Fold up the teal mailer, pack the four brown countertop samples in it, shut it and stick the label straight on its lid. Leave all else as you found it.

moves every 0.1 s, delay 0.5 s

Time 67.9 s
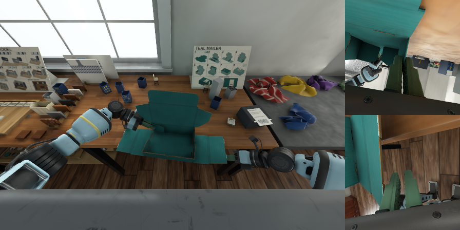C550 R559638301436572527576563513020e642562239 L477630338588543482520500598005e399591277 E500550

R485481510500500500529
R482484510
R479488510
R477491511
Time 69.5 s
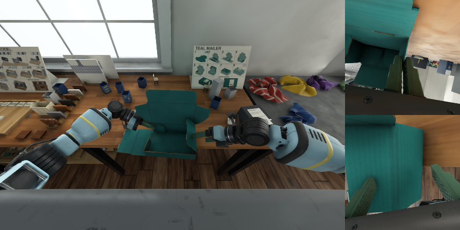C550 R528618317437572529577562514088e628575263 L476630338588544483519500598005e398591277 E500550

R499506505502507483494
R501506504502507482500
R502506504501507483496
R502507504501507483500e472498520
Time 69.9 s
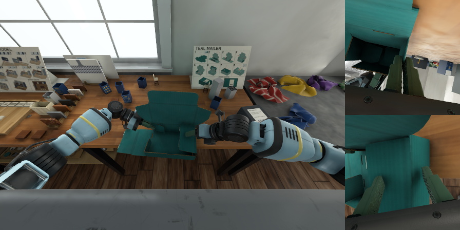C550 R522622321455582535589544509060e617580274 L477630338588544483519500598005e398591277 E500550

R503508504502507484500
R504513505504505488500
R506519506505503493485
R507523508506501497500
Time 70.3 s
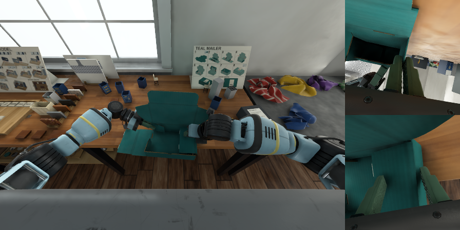C550 R522624323482589541598520500051e605581283 L477630338588543483519500598005e398591277 E500550

R506523509507500499493
R505516506505500499500
R504507502502500499469
R505504501
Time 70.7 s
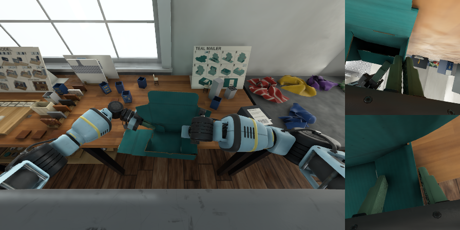C550 R523628325503589546600501492044e598582287 L477630338589543483519500598005e399591277 E500550

R506504500
R504504500
R502503500
R502502500
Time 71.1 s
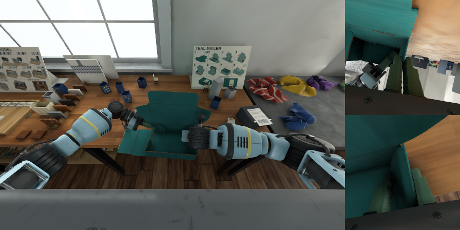C550 R525635328504585553600500491029e599585285 L477630338589543483519500598005e399591277 E500550

hold
R502502500
hold
hold
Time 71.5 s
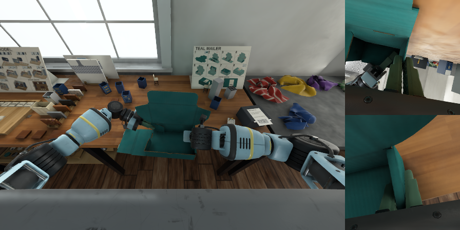C550 R527635328505584553600500492009e600584284 L476630338588544483519500598005e398591277 E500550

R501505500499500500500
R501509500499499500500
R501513500e500501500
R502517500
R502520500 L501501500500501500500
R502522500
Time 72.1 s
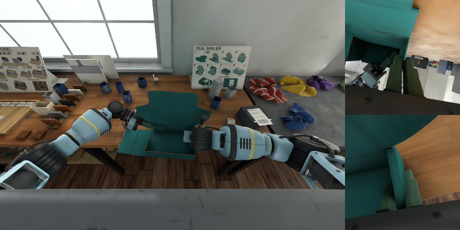C550 R527635328505584553600500492009e600584284 L477630338588544483519500598005e398591277 E500550

R503522500
R503522500498500500510
R503522500499500500504
R503520501499500499500
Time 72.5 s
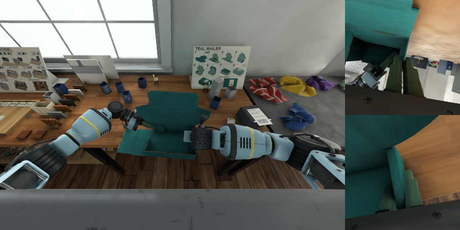C550 R527635328504584553600500493009e600584285 L477630338588544484518500598005e398591278 E500550

R504518502
hold
hold
R504510503
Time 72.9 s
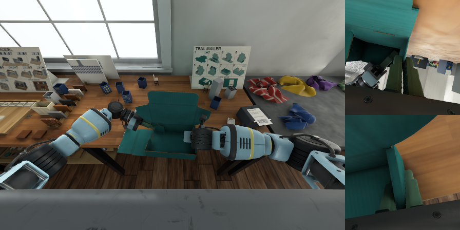C550 R527636328504585552600500493018e600584285 L477630338589543484518499598005e398591278 E500550

R503504504
R501500504
R500498503504500500487
hold
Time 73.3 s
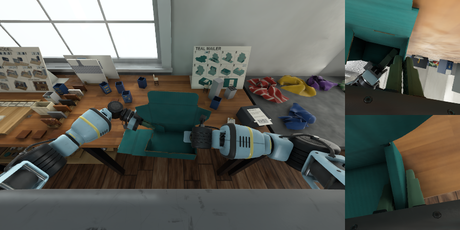C550 R527637328504587550600500493013e600584285 L477630338589543484518499598005e398591278 E500550

hold
R500500501
hold
hold
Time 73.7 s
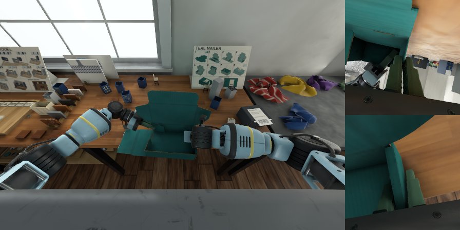C550 R527636327505586551600499493012e600584284 L477630338589543483519500598005e398591277 E500550

R500500503501499500500 L499501499499500500500
R499500505501497500500 L498500499499498500500
R499500507501496500500 L498500499500497500500
R499500507500496500500 L498501499500497500500
R499500506500497499500 L498501499499498500500
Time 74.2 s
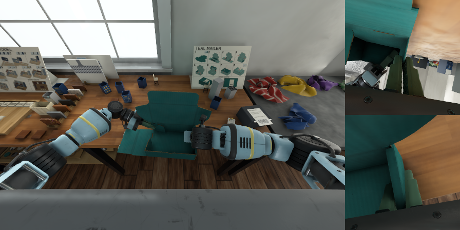C550 R527635328504585552600500493009e600584284 L477630338589544484519499598005e398591277 E500550

R499501504500498499500 L499501499500499501500
R499501502501499500500 L499501499500500501500
hold
hold
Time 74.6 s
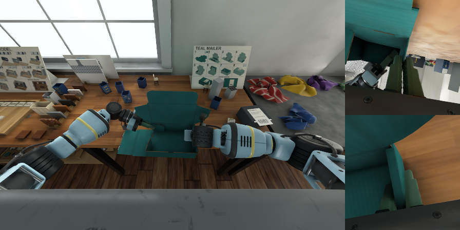C550 R527635330501585552600500498009e601583284 L476630338589543488513500599005e396592275 E500550

R500501501 L500502499499501500517
hold
hold
hold
L499500500500500500526
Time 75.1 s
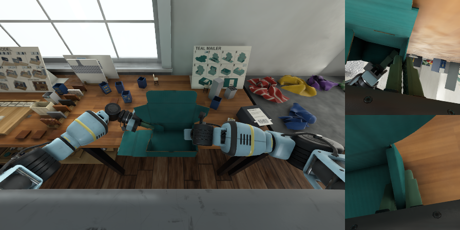C550 R526635331500585552600500500009e601583284 L475630338589544490511500599005e395592274 E500550

L492498497500502500500
L483497493500504500516
L475494495e486491496
L469491499500501500478
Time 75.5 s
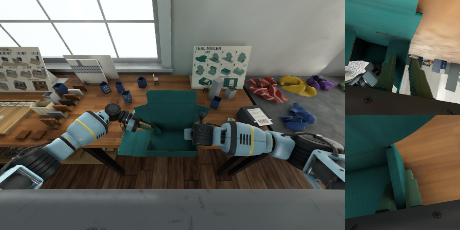C550 R526635332500585553600500500009e601583284 L475630337589543489512500599022e395592274 E500550

L464483503
L462479503502501500460
L466481498509505502470
L474487492516509503500
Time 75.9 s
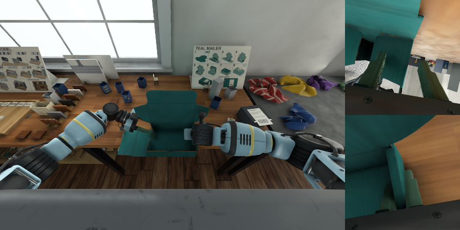C550 R526635332500585553600500500009e601583284 L470629335589543486516500599052e391590272 E500550

L483493488521511504500
L488498486524512504500
L490499485524512504500
L490498485524512504500
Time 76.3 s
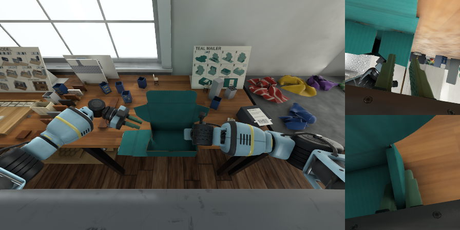C550 R526635332500585553600500500009e601583284 L454622336588545486517497598009e383584270 E500550

L489499485524512504500e482490482
L490499486524512504500
L490498486524512504500
L490497486523512504500
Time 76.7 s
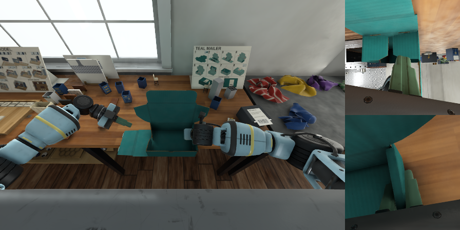C550 R526635332500585553600500500009e601583284 L447619331583554488534467588000e376582263 E500550

L490498486523512504500
L490498487524512504500
L490498487524512504500
L490498486524512504500
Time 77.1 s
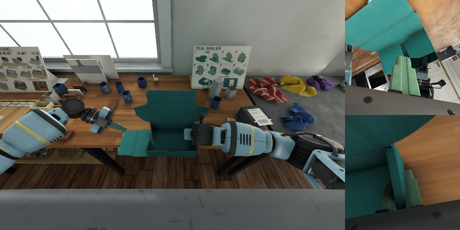C550 R526635332500585553600500500009e601583284 L443618324578563496551441562000e368577254 E500550

L488500486524512505500
L485504486523512505500
L477516485519510505500
L472528485513506504500
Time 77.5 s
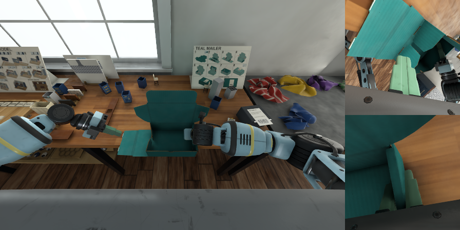C550 R526635332500585553600500500009e601583284 L438617318573568506564428527000e362572244 E500550

L475536488507503504500
L484541492502501503500
L503543498
L520541502499499501500e511531510
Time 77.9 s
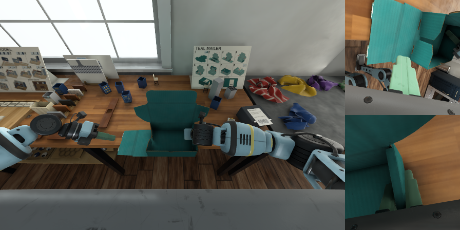C550 R526635332500585553600500500009e601583284 L430620311570569519572432486000e357563234 E500550

L529540504
L529535505
L519522503
L506506501
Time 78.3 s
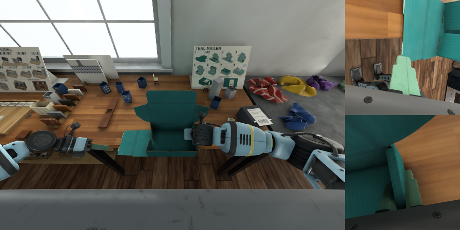C550 R526635332500585553600500500009e601583284 L423635307568570522574435480000e357567231 E500550

hold
hold
hold
hold
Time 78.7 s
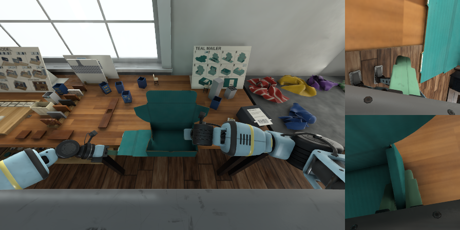C550 R526635331500585553600500500009e601583284 L435651309567571521574435481000e363580236 E500550

L501489500
L502478500
L503474501
L505474501500500500520
L506474501
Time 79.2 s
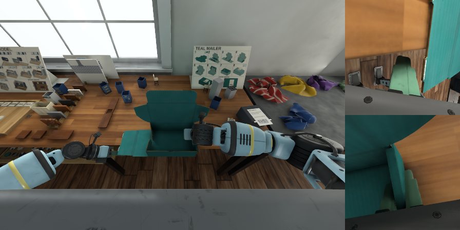C550 R526635332500585553600500500009e601583284 L436651309567571522574436481000e363580236 E500550

L506475501500500500540
L507476503500500500530
L508475505500500500540
L508476506500500500527
